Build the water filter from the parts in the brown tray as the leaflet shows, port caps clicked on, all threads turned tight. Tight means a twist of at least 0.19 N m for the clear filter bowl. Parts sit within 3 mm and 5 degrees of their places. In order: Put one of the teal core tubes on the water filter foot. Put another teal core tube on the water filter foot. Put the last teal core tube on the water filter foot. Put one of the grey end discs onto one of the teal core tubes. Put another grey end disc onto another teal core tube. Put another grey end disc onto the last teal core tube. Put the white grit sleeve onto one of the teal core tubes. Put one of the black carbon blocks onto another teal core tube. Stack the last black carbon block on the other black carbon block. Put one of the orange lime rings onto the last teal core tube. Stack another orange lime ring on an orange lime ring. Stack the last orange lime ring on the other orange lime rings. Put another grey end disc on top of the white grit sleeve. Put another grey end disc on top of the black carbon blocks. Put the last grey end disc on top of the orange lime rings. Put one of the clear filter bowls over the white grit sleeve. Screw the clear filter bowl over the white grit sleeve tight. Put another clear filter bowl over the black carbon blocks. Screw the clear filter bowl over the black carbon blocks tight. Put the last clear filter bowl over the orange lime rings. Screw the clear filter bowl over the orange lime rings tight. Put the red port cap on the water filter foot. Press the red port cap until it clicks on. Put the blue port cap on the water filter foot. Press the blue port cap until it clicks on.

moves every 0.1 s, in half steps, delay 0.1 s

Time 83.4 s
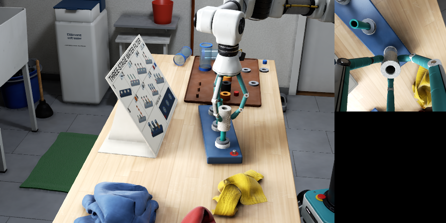C527 R543672579501600501537500407035t500477699i520513699m479513700e578605661

R504546500
R503534499
R503522499
R503512499
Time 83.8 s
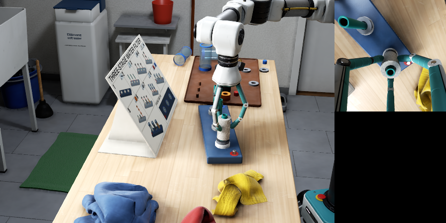C527 R544680579500600500537500407035t500477699i520513699m479513700e577609662

Ri493496498m507496498
Rm508496498
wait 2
Rt500502499i496498499m504498499
R503496499t500499500i499500500m500499500
Ri501501500m499500500
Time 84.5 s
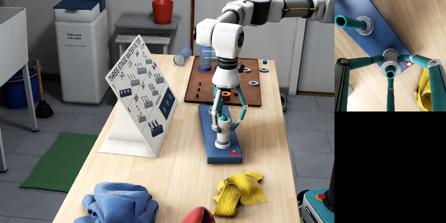C527 R543681579501600500537500407035t500477699i520513699m479513700e577610662

R503492499t500499500i502501500m499501500
R503482499t500498500i502501500m498502500
R503468499t500497500i502501500m498502500
R503444499t500493500i506503500m494503500
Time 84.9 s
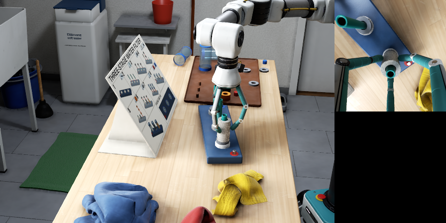C527 R543680579501600501537500407039t500475699i522514699m477514700e577609661

R504422502t500494500i505502500
R506402520t500496500
R509396546m499500499
R512418583500496500500i501500500
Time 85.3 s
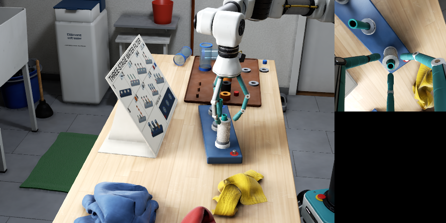C527 R544670580501600501537500407052t500468699i528516700m472517700e578604662

R517450616501494498500
R518482636501492498500
R521500649501490498500
R522508651500490500500e482502657
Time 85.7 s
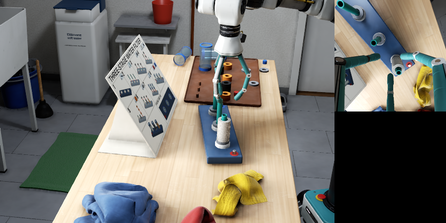C527 R546660594500600500539500408053t500468699i528516700m472517699e574599678

R522510651500488500500
R523512650501490498500
R521512649501488498500
R521512649503490499500
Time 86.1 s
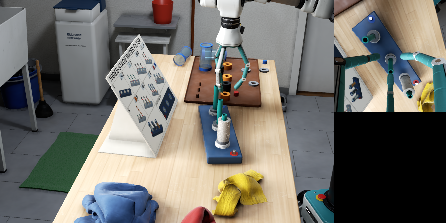C527 R549662618500600500544500410053t500468699i528516700m472517699e573599703

R521512649503488499500
R523512650503490499500
R523512650501488498500
R523512650500490500500
